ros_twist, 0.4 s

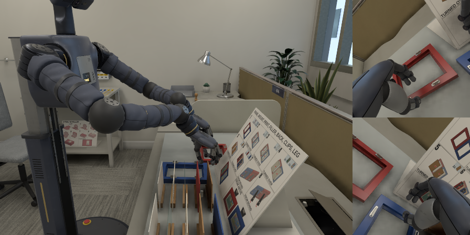R 612 -95 93, 0 -1 -100, 100 6 0, 26, tips 16 29 123, 23 69 125, 6 71 124, -10 40 65, -21 39 59. L 586 93 92, -1 0 -100, -100 -4 1, 33, tips 15 -23 124, 23 -72 126, 6 -72 126, -10 -40 66, -21 -39 59. Base. Camera 600 -990 541, -11 95 -29, 99 11 -1

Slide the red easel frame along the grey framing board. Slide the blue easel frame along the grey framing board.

right_twist: {linear: {x: 0.000, y: 0.000, z: -0.009}, angular: {x: 0.00, y: 0.00, z: 0.00}}
right_gripper: {position: 0.036}
right_thumb: {thumb_x: -0.003, thumb_y: -0.024, thumb_z: 0.005}
right_index: {index_x: 0.001, index_y: 0.013, index_z: 0.002}
right_middle: {middle_x: 0.000, middle_y: 0.006, middle_z: 0.003}
right_ring: {ring_x: 0.000, ring_y: 0.000, ring_z: 0.000}
right_little: {little_x: 0.000, little_y: 0.000, little_z: 0.000}
left_twist: {linear: {x: 0.000, y: 0.000, z: -0.008}, angular: {x: 0.00, y: 0.00, z: 0.00}}
left_gripper: {position: 0.036}
left_thumb: {thumb_x: 0.000, thumb_y: 0.000, thumb_z: 0.000}
left_index: {index_x: 0.000, index_y: 0.000, index_z: 0.000}
left_middle: {middle_x: 0.000, middle_y: 0.000, middle_z: 0.000}
left_ring: {ring_x: 0.000, ring_y: 0.000, ring_z: 0.000}
left_little: {little_x: 0.000, little_y: 0.000, little_z: 0.000}
cmd_vel: {linear: {x: 0.000, y: 0.000}, angular: {z: 0.000}}
